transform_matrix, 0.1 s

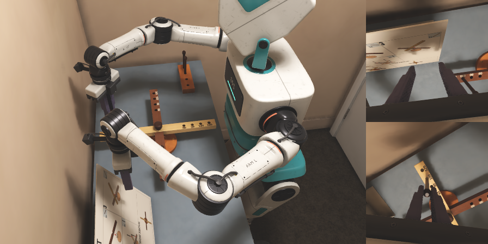R 576 -108 224, 0 0 -100, -62 -79 1, 17. L 522 201 240, 0 0 -100, -2 -100 0, 56. Base. Camera 439 789 1143, -10 -66 -75, -99 16 0
right matrix: 0.786 -0.618 -0.002 0.576 -0.618 -0.786 -0.005 -0.108 0.001 0.005 -1.000 0.224; gripper: 0.017
left matrix: 1.000 -0.019 -0.001 0.522 -0.019 -1.000 -0.001 0.201 -0.001 0.001 -1.000 0.240; gripper: 0.056
base: 0.000 0.000 0.000

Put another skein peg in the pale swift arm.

right matrix: 0.786 -0.618 0.001 0.578 -0.618 -0.786 0.000 -0.110 0.001 0.000 -1.000 0.219; gripper: 0.008
left matrix: 1.000 -0.018 -0.002 0.521 -0.018 -1.000 -0.002 0.200 -0.002 0.002 -1.000 0.240
